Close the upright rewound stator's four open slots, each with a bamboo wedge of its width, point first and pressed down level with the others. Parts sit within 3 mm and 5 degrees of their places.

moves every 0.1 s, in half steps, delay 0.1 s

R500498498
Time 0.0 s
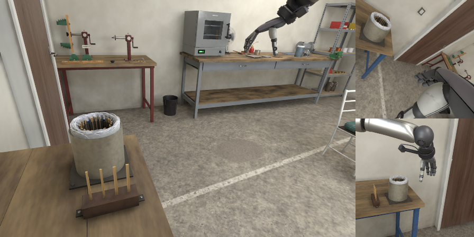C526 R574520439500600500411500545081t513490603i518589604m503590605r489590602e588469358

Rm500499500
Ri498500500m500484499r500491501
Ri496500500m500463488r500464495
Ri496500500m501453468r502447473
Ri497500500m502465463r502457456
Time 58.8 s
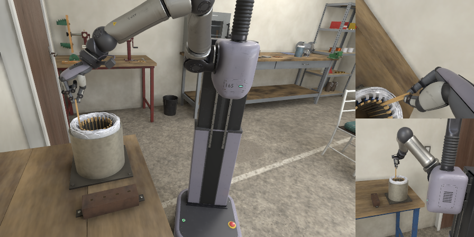C526 R425558394495600498412495453000t512531604i514543605m506537559r491532551e514483413

R502538500
R502528502
R502518502
R504510502
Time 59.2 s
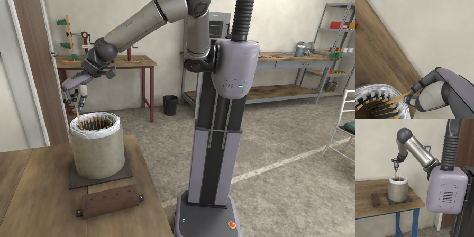C526 R425564394495600498412494453000t512531604i514543605m506537559r491532551e511484413

R502506500
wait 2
Rt501503499i501497499r500500499
Rt500501500i500500501r500499500
Rt500499500i500502500r500500501
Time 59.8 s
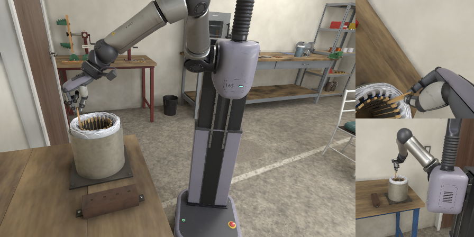C526 R425565394495600498412494453000t512531604i514543605m506537559r491532551e510485412

Rt500497500i499502499r500500501
Rt500496500i499504499
Rt500495500i498511500m500500501
Rt501497500i499509499m500500502r500501502
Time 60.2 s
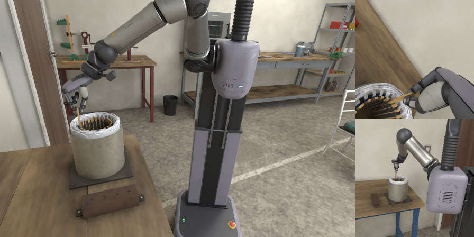C526 R425566394495600498412495453000t512528605i514544606m506537559r491532552e510485412

Rt501499500r500501503
Ri500501500m500500502
Rt500501500r500501502
R502486500500500498500
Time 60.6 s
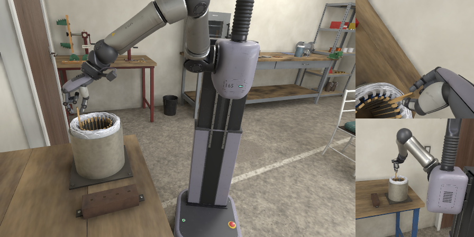C526 R425566394495600498412495453007t513525605i513553605m506537561r491533554e510485412

R502468500502500496500
R508456503502500494500
R519460509504500494500e521486511
R523476510502500494500e519488509
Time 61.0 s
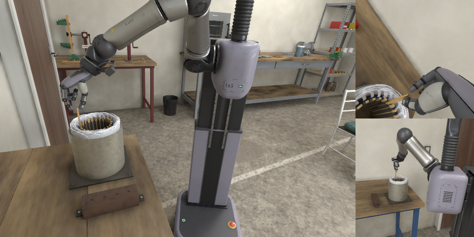C526 R425562394497600499412497452006t512526605i513552605m506537562r491534556e512484413

R521494509502500496500e510492505
R512510505
R506518504
R504530502
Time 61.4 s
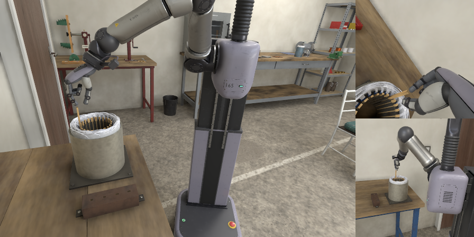C526 R429559396500600500412500452006t512526605i513552605m506537562r491534556e514482414

R502544502
R502562502
R504574504
R502580504
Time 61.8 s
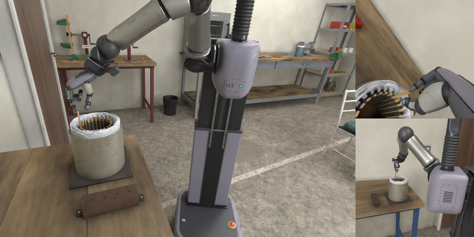C526 R428565395499600499412499452007t512526605i513553605m506537562r491534556e511483414

R502572504
R502560504
R504548504
R504536504
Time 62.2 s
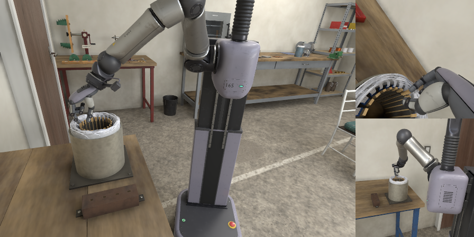C526 R428576395499600499412499452006t512526605i513553605m506537562r491534556e506487411

hold
hold
R502518504
hold
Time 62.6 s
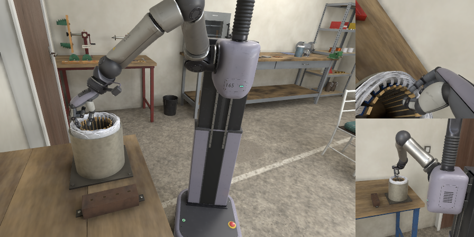C526 R428578395498600499412498452007t512526605i513553605m506537562r491534556e506488410

Ri499499501
R502504504t500491500i499509501
R502478504t500483500i499520500
R500440504t500476500i499532498
R498398500t500474499i500540495e537454533
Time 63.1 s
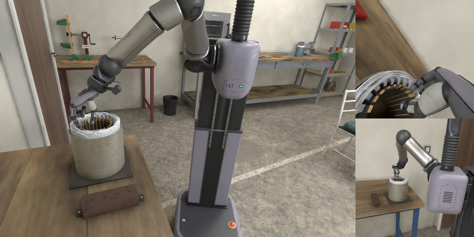C526 R429576396500600500412500452021t512515605i513559605m506537562r491534556e506487411

R500376500t500478498i501533493
R504370502i501509498
R506380502i500496502
R504396502i500493503
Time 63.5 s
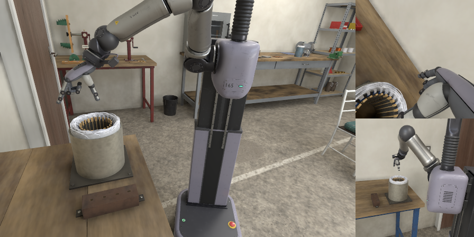C526 R429555396500600500412500452064t512490603i513595601m506537562r491534556e514481416

R502420502
R500444502i500498501
R502466500
hold
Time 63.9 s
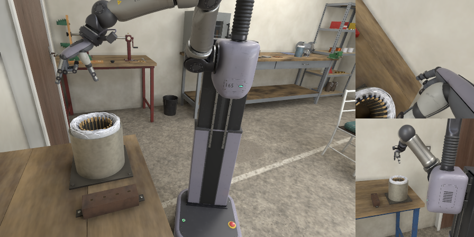C526 R428541396500600500412500453062t512489603i513590604m506537562r491534556e520480416

hold
hold
R502498502
hold
